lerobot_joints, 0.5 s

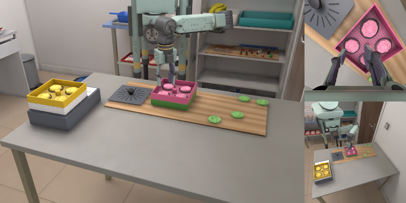R joints -82 102 75 127 71 95 99, 577 100 117, 0 0 -100, -56 83 0, 49. Torso joints 618. Base. Camera 1719 248 656, -86 -16 -49, -17 99 -2
{"j1.pos": -81.6, "j2.pos": 102.2, "j3.pos": 74.6, "j4.pos": 126.6, "j5.pos": 71.0, "j6.pos": 94.8, "j7.pos": 98.6, "grip.pos": 40, "t1.pos": 618.0, "forward.pos": 0.0, "left.pos": 0.0, "turn_left.pos": 0.0}

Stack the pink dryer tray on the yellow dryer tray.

{"j1.pos": -89.2, "j2.pos": 99.3, "j3.pos": 75.2, "j4.pos": 129.3, "j5.pos": 73.2, "j6.pos": 95.5, "j7.pos": 104.0, "grip.pos": 25, "t1.pos": 618.0, "forward.pos": -0.1, "left.pos": 0.2, "turn_left.pos": 0.0}
